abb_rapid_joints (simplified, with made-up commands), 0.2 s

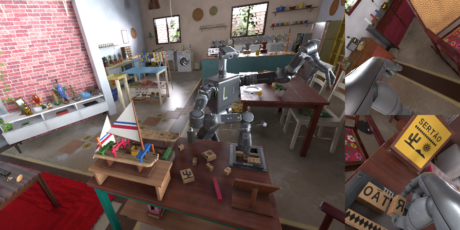R joints 74 56 -82 113 43 -101 106, 466 -321 1006, 1 -2 -100, 60 -80 2, 23, tips 15 21 124, 16 72 125, 6 45 63, -10 43 56, -22 42 51. L joints 97 27 -46 74 55 -108 31, 568 207 1343, 0 0 -100, -100 0 0, 96, tips 15 12 123, 21 -106 124, 4 -106 125, -13 -107 122, -28 -104 102. Torso joints 385. Base. Camera 891 -1081 1710, -76 47 -45, 56 82 -10
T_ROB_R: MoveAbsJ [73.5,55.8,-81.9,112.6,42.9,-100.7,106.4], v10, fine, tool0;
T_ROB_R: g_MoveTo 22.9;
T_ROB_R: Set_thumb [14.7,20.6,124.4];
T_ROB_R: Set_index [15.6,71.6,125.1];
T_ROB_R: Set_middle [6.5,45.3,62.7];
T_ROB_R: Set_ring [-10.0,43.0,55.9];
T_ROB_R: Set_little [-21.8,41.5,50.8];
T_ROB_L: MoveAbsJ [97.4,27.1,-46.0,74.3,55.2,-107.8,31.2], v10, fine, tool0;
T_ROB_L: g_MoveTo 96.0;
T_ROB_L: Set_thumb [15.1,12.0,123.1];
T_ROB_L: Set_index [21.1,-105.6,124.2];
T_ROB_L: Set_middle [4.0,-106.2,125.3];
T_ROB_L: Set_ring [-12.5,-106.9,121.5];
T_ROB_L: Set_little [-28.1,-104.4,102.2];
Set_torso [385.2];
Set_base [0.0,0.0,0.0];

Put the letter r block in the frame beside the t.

T_ROB_R: MoveAbsJ [73.1,55.7,-81.8,112.2,42.8,-100.6,107.1], v10, fine, tool0;
T_ROB_R: g_MoveTo 7.7;
T_ROB_R: Set_thumb [16.0,29.7,122.5];
T_ROB_R: Set_index [16.5,63.1,123.4];
T_ROB_R: Set_middle [6.5,45.4,62.6];
T_ROB_R: Set_ring [-10.3,42.4,56.0];
T_ROB_R: Set_little [-21.2,41.1,51.2];
Set_base [-0.1,-0.1,0.0];
